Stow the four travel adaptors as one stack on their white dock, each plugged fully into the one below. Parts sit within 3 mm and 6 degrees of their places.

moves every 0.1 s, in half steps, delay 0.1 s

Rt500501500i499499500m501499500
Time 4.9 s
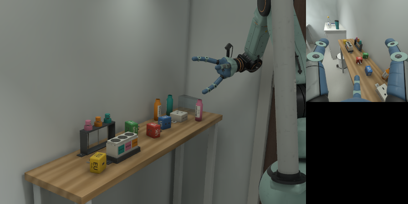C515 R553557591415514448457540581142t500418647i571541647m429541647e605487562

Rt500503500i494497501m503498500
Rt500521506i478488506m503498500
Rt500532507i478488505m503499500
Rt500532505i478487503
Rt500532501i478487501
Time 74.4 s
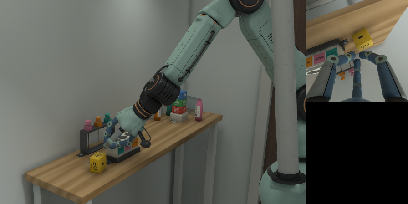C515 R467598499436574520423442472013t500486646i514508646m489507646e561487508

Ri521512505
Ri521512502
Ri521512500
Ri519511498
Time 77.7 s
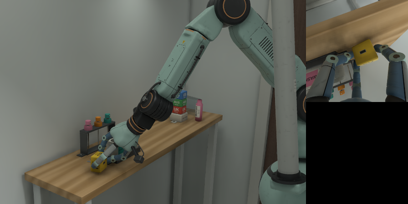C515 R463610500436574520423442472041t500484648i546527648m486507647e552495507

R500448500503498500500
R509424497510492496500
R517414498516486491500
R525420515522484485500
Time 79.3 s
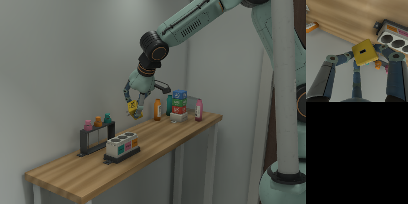C515 R485578550477586545427515434041t500484647i547527648m486507647e575480522

R537494592510484466500
R538492590508484465500
R537490592508484465500
R538488593508484465500
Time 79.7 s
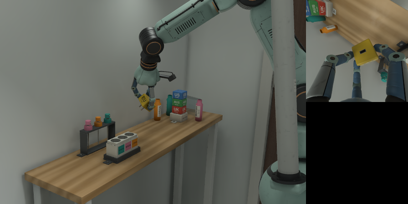C515 R494577570494587549442537428041t500484647i547527648m486507647e573482527

R540488592507484466500
R542488592507484466500
R544484593507484466500
R544482593508484465500
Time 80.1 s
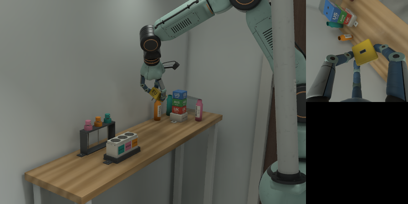C515 R503574590510584554462553424041t500484647i547527648m486507647e571485533

R544482590508482465500
R547482588507484466500
R548482586507486466500
R546484578505486468500
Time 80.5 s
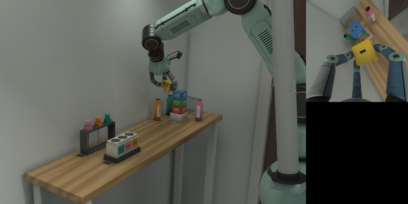C515 R513570611524577559487563423041t500484647i547527648m486507647e570487539

R542486568505488470500
R535496555505490476500
R528508542503494480500
R516520523
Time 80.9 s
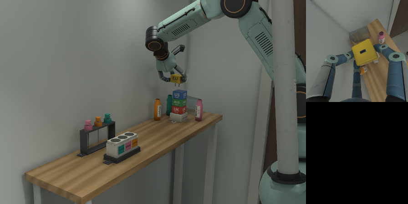C515 R523567626534568564508566425041t500484647i547527648m486507647e569490544

R505526509502498496500
R500516500
hold
hold
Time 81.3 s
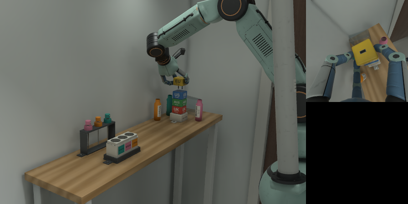C515 R525571629537566565513566426041t500484647i547527648m486507647e568492546

R500500500
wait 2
R500504500500502500500
R501508501
R501510501499502501500
R500512500
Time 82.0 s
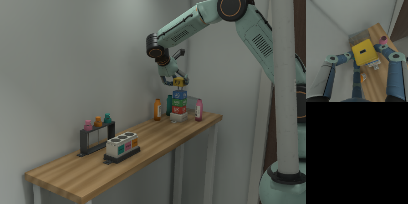C515 R525572629537566565513566426041t500484647i547527648m486507647e567493546

R500512500
R500512500
R500512500
R500512500
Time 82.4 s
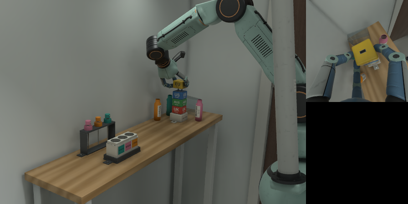C515 R525575630537567565512566426041t500484647i547527648m486507647e566494547

R500510500
hold
hold
hold
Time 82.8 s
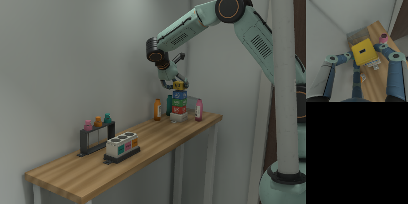C515 R525576629537566565512566426041t500484647i547526648m487507647e566494547

hold
Rt500493498i509505499m495503499
Rt500494498i512507498
Rt500494498i512507498m495503499
Rt500493500i508505499m494504500
Rt500496501i504503500
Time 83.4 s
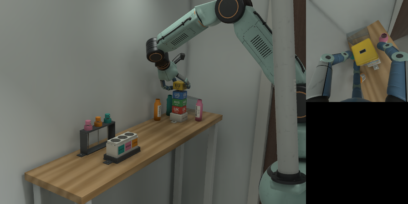C515 R525577630537567565512566425055t500478645i557531647m483509646e566494547

Rt500499502i503503501m497502501
Rt500501501i503503500
Ri503503500
Rt500501500
hold
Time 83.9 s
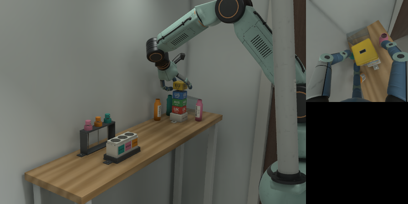C515 R525577630537567565512566426067t500475647i564537647m478512647e566494547

hold
R500492500496500504500
R501482501488502508500
R501470501478502512500
R500466503473502515500
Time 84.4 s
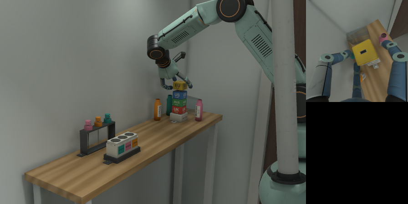C515 R525575630536570562509563423066t500475647i564537647m478512647e567493547

R501462504471502516500
R500462503471502516500
R500470503475502515500
R500478503483502511500
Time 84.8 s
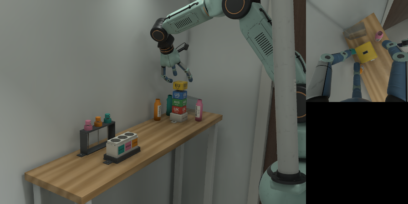C515 R525567630528585545502546411066t500475647i564537647m478512647e572491549

R500488500491502505500
R500496500
hold
hold
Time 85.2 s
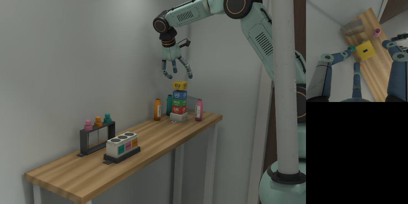C515 R525564630524590537499539408066t500475647i564537647m478512647e574490550

Rt500515500i488493502m509495501
Ri479487503
Rt500515499i481489504m511494500
Ri483490502m511494498
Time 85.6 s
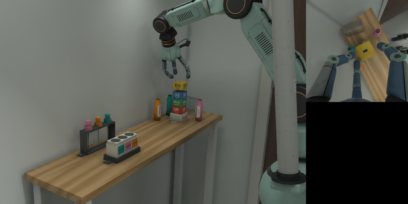C515 R525565630524590538499539408042t500488647i550529649m485508648e574490550

Rt500504499i484491501
Ri483490500m505497498
Ri484491499
Ri485491498
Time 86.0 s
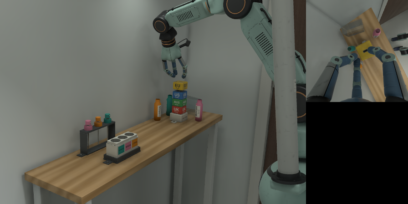C515 R525565630524590538499539408018t500493646i531518651m492504647e574490550

Ri485491498
Ri486492497
Ri486492496
Ri489494497
